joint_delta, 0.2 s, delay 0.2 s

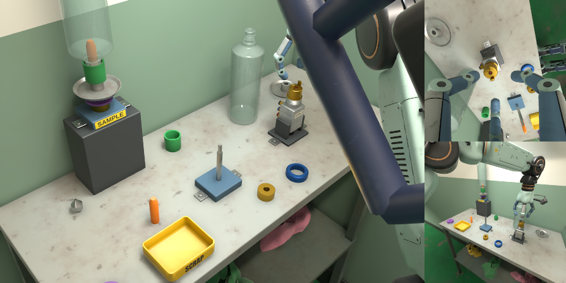R joints 46 27 65 8 80 -164, 404 -394 191, 0 0 -100, -46 89 0, 60, tips 0 -38 147, 33 19 146, -33 19 147. Torso joints 183. Base. Camera 31 428 705, 46 -62 -64, -79 -61 3

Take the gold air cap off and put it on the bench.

R493529526500445490500i500500500m499500500 B500500500
